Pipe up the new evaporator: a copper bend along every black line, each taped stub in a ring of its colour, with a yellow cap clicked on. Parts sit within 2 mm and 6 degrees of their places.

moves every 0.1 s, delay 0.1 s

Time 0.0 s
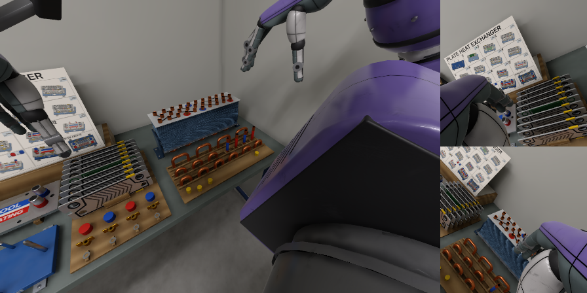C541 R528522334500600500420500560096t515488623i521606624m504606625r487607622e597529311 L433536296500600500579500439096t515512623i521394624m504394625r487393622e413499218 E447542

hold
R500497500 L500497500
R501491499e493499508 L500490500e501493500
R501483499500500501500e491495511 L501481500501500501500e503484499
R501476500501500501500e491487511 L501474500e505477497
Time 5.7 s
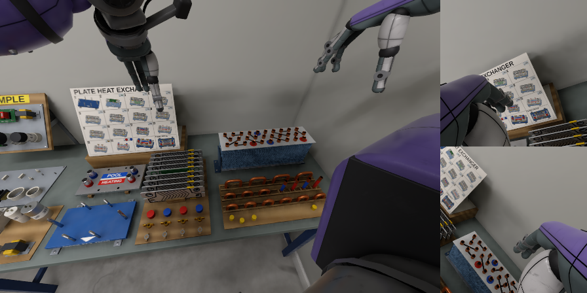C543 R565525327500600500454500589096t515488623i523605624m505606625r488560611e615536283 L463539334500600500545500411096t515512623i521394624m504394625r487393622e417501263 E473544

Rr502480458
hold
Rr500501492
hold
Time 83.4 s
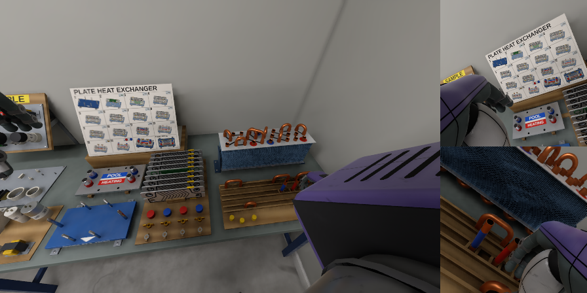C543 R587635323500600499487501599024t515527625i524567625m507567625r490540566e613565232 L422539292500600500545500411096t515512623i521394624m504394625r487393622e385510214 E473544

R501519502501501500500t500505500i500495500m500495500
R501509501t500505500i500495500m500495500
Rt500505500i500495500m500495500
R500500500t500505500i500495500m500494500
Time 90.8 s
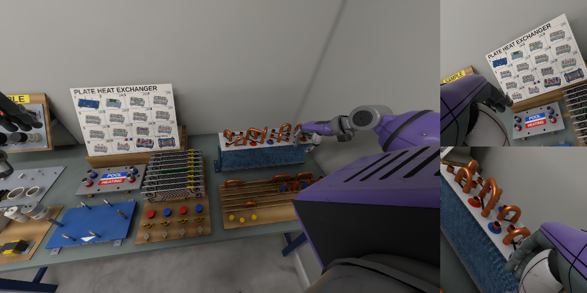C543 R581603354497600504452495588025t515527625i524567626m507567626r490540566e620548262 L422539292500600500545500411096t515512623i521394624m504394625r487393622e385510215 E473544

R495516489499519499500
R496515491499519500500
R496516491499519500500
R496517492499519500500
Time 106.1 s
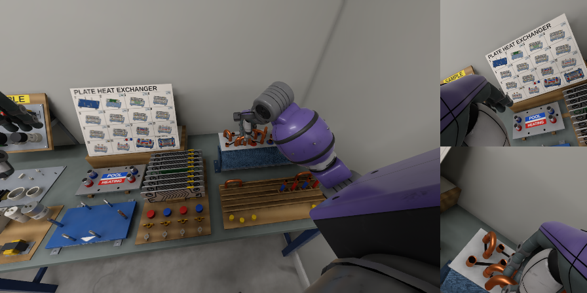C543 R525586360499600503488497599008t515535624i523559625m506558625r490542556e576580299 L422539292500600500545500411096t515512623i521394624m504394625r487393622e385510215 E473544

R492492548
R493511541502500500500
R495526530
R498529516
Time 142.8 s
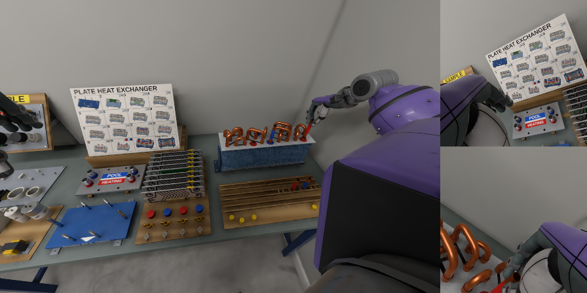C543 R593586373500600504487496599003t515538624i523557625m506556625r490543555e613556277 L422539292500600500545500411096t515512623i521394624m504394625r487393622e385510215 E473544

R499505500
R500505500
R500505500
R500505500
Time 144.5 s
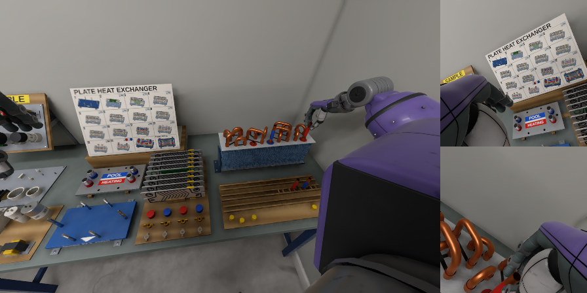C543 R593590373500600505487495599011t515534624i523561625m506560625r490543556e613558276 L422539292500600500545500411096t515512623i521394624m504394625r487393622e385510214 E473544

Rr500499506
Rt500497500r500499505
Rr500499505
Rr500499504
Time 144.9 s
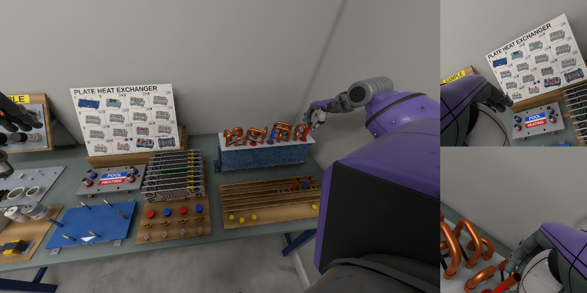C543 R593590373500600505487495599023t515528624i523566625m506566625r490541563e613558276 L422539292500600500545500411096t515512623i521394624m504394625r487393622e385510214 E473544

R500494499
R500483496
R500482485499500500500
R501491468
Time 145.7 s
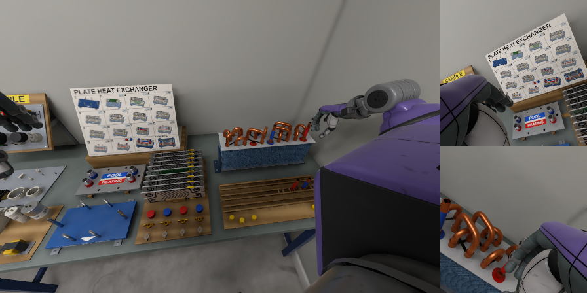C543 R594590355500600503487497599024t515527624i524567625m506566625r490540566e612570259 L422539292500600500545500411096t515512623i521394624m504394625r487393622e385510215 E473544

R498540469
R498542470498500500500e491516464
R499541473e491512468
R499541477499500500500
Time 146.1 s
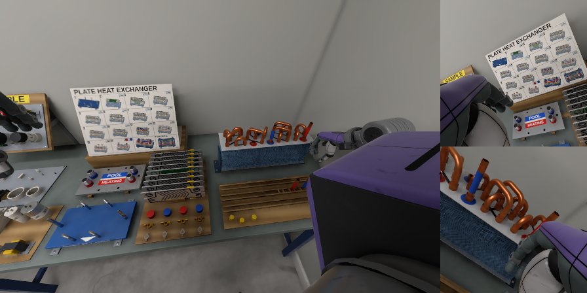C543 R593608341500600501488499599024t515527624i524567625m506566625r490540566e608577244 L422539292500600500545500411096t515512623i521394624m504394625r487393622e385510215 E473544

R499536484
R500527493
R500517498
hold
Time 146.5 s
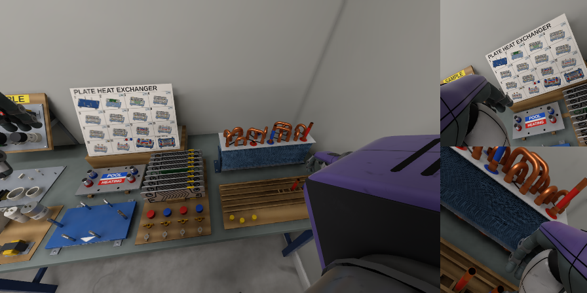C543 R593622335500600501488499599024t515527624i524567625m506566625r490540566e604581238 L422539292500600500545500411096t515512623i521394624m504394625r487393622e385510214 E473544

hold
hold
hold
hold
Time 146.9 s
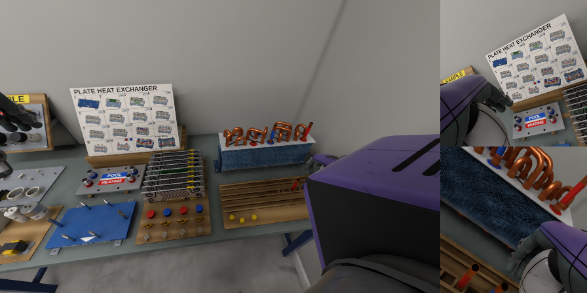C543 R593623335500600501488499599024t515527624i524567625m506566625r490540566e604581238 L422539292500600500545500411096t515512623i521394624m504394625r487393622e385510214 E473544

hold
hold
hold
R501514500t500503500i500497500m500497500
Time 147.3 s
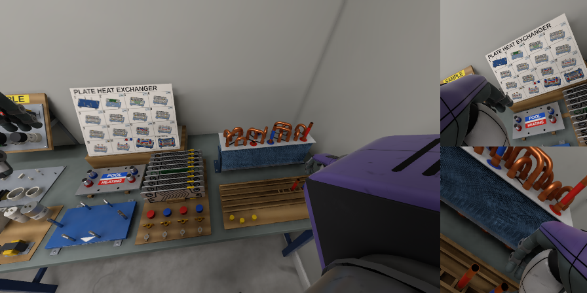C543 R593622335500600501488499599024t515527624i524567625m506566625r490540566e604581238 L422539292500600500545500411096t515512623i521394624m504394625r487393622e385510214 E473544

R501526500499500500500t500504500i500496500m500496500
R500522500t500504500i500496500
R500511500t500503500i500496500m500496500
Rt500503500i500496500m500496500
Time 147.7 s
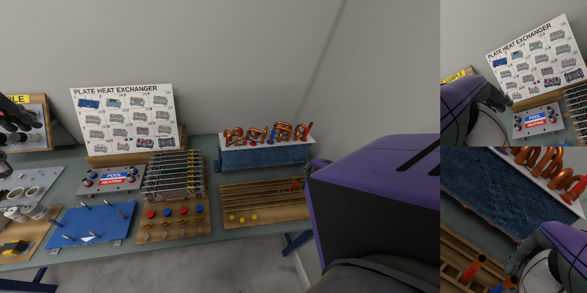C543 R593630335500600500488500599016t515531624i524563625m506562625r490540566e602583238 L422539292500600500545500411096t515512623i521394624m504394625r487393622e385510214 E473544

R500501500t500503500i500495500m500496500
Rt500503500i500495500m500496500
Rt500503500i500495500m500496500
Rt500504500i500495500m500496500
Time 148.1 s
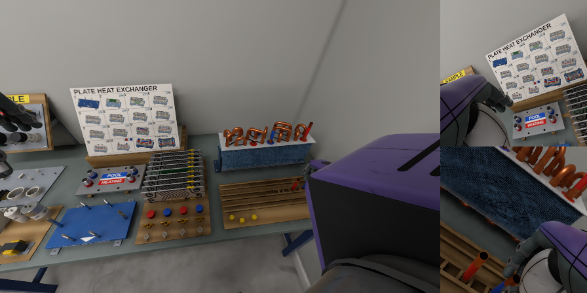C543 R593631335500600500488500599008t515534624i524557625m506557625r490540566e602583238 L422539292500600500545500411096t515512623i521394624m504394625r487393622e385510214 E473544

Rt499500500i500499500m500501500
Rt500506498i499498499m500499499r500500499
Rt501511496i499496498m500496498r500500497
Rt502513495i499494497m500494497
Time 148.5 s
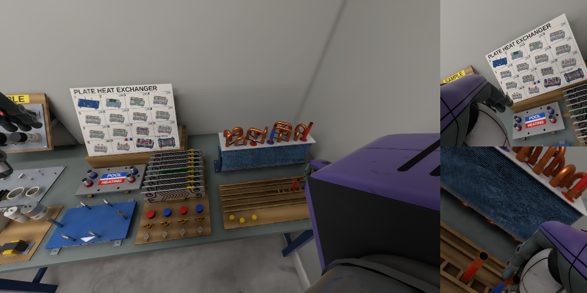C543 R593631335500600500488500599006t515536624i524556626m506557625r490540565e602583238 L422539292500600500545500411096t515512623i521394624m504394625r487393622e385510214 E473544

Rt501508498i499496498m500495498r500500497
Rr500500497
hold
Rr500500497
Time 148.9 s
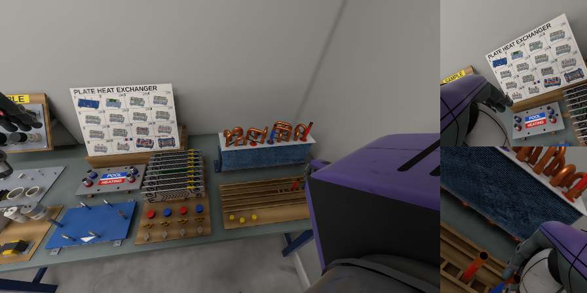C543 R593631335500600500488500599004t515536624i524555625m507556625r490540561e602583238 L422539292500600500545500411096t515512623i521394624m504394625r487393622e385510214 E473544

hold
Rt501508497r500501497
R499491501
R497479502t501509497i499495499r500501498
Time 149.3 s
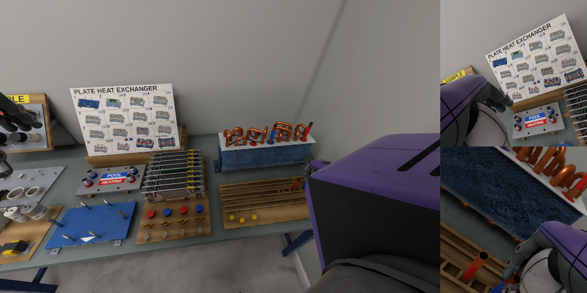C543 R593630336500600500488500599004t515536624i524555625m507556625r490541558e602582238 L422539292500600500545500411096t515512623i521394624m504394625r487393622e385510214 E473544

R491467507r500501498
R484458513i499495498m499495497
R480455518r500501499
R478456519501500500500
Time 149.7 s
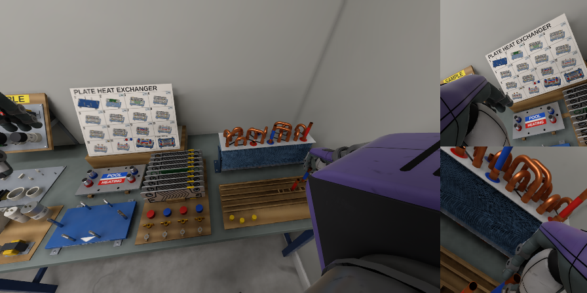C543 R587613340500600500488500599004t515536624i524555625m506556624r490542556e606579245 L422539292500600500545500411096t515512623i521394624m504394625r487393622e385510214 E473544

R476456520t501508498i499496499m500496499
R476458519
R475456520
R475456520
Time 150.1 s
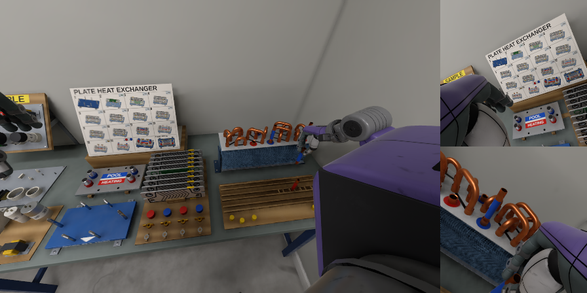C543 R577594349500600501488499599004t515536624i524555625m506556625r490543556e609573261 L422539292500600500545500411096t515512623i521394624m504394625r487393622e385510214 E473544

R476457520
R476457520
R476458520
R475458522
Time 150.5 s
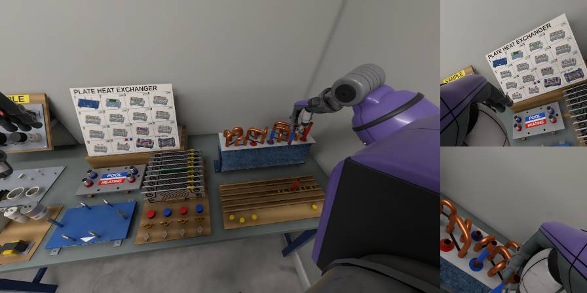C543 R566576358500600501488500599004t515536624i524555625m506556625r490543556e611559279 L422539292500600500545500411096t515512623i521394624m504394625r487393622e385510214 E473544

R475464523501500501500
R476470524t502510497i499495498m500494497e503426522
R479477525t502512496i499494498e498407515
R478486530501500500500e483407517
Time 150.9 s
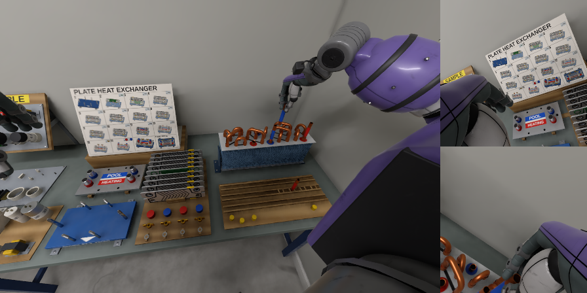C543 R556562368500600501488499599004t516537624i524555625m506556625r490543556e612526290 L422539292500600500545500411096t515512623i521394624m504394625r487393622e385510214 E473544

R474498535t501513496i498493498m499492497e467426524
R472516534e465459527
R479534527
R488546517
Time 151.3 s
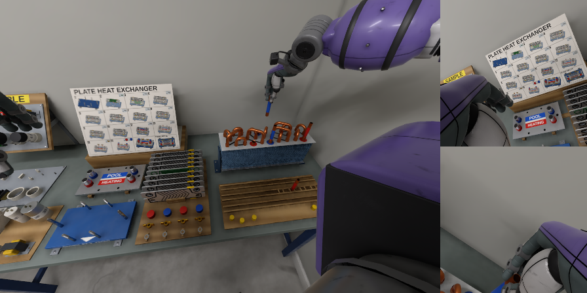C544 R547568381501600501488499599003t516537624i523555626m506555625r490543556e598504300 L422539292500600500545500411096t515512623i521394624m504394625r487393622e385510214 E473544

R495546507
R499540501501499501500
R500529499
R500515500t501511496i499494497m500494497
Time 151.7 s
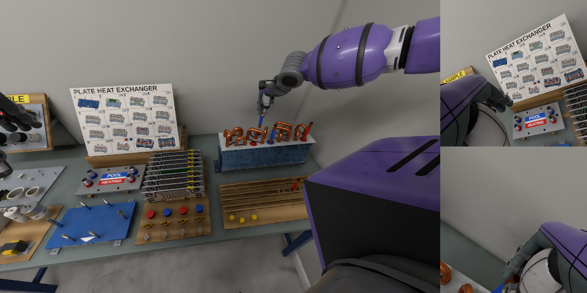C543 R545584383500600502488498599003t515536624i523555626m506555625r490543556e594507305 L422539292500600500545500411096t515512623i521394624m504394625r487393622e385510214 E473544

R500506500t501509497i500495498m500495498
hold
hold
R500501500m500495497
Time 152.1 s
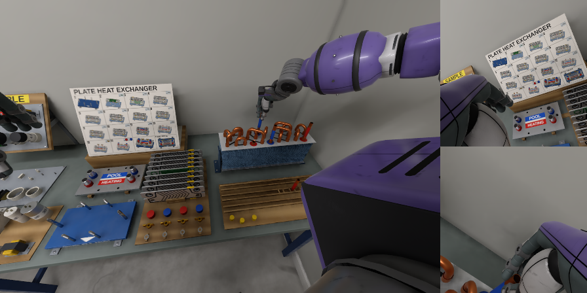C543 R545585383500600502487498599003t516536624i524554625m506555625r490543556e594508305 L422539292500600500545500411096t515512623i521394624m504394625r487393622e385510214 E473544

R499502501499500499500
R499503501
R499504501
R500504500
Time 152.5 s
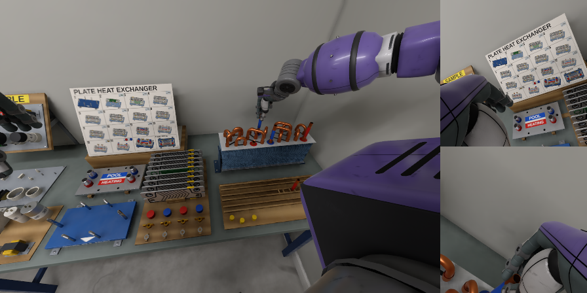C543 R545586383501600501487499599003t516536624i524554625m506555625r490543556e593508306 L422539292500600500545500411096t515512623i521394624m504394625r487393622e385510214 E473544

R500505500
R500505500
R500505500
R500504500
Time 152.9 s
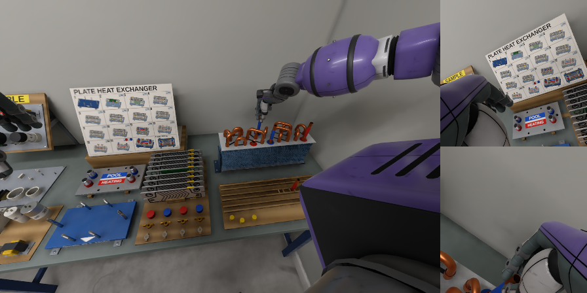C543 R545588383501600501487499599003t516536624i524554625m506555625r490543556e592508307 L422539292500600500545500411096t515512623i521394624m504394625r487393622e385510214 E473544

R500503500
R500502500
hold
hold
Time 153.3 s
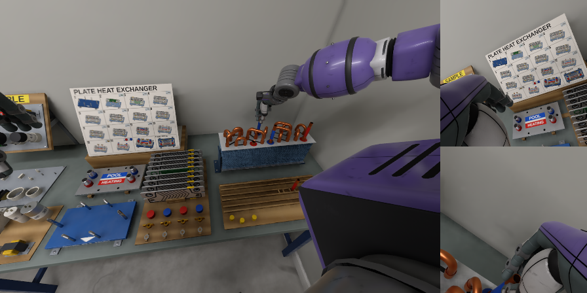C543 R545589383501600501487499599004t515536624i524554625m506556625r490543556e592509307 L422539292500600500545500411096t515512623i521394624m504394625r487393622e385510214 E473544

Rt500507498i499497499m500496498
Rt500503499i499499499m500498499
Rt500499500i500501500m500501500
Rt500499500i500501500m500501500
Rt500498500i500502500m500502500
Rt500498500i500502500m500502500
Rt500495500i500506500m500506500r500500501
Rt500493500i500510500m500508500r500499505
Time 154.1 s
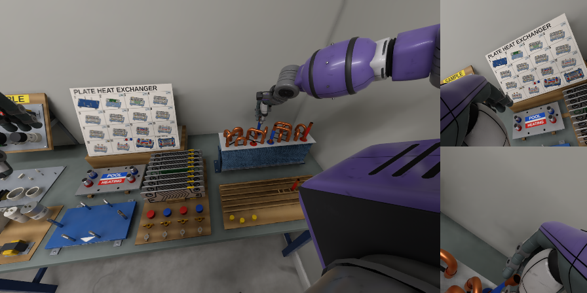C543 R545589383501600501487499599011t515532624i524558625m506559625r490543556e592509307 L422539292500600500545500411096t515512623i521394624m504394625r487393622e385510214 E473544

Rt500495500i500508500m500507500r500497506
Rr500498507
Rr500499505
Rr500500504
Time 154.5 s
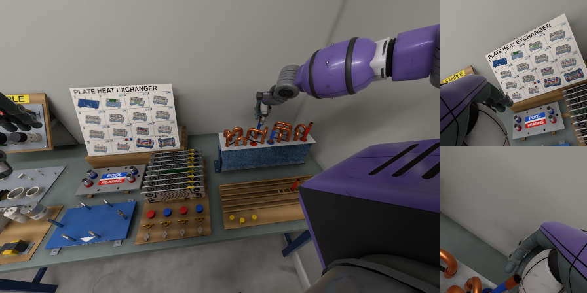C543 R545589383501600501487499599023t515528624i524566625m506566625r490540564e592509307 L422539292500600500545500411096t515512623i521394624m504394625r487393622e385510214 E473544

R500499500
R500488499
R502476496
R508471483
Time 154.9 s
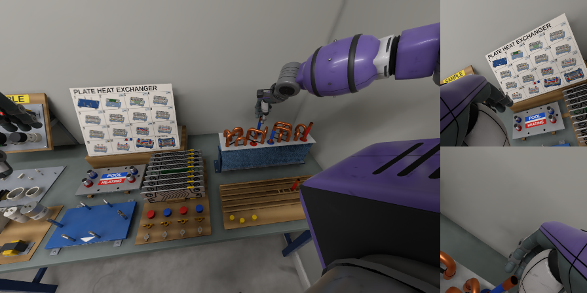C544 R545584383501600501488499599024t515527624i524566625m506566625r490540566e594507305 L422539292500600500545500411096t515512623i521394624m504394625r487393622e385510214 E473544

R516475469499501500500
R518485466
R516496470
R513502474
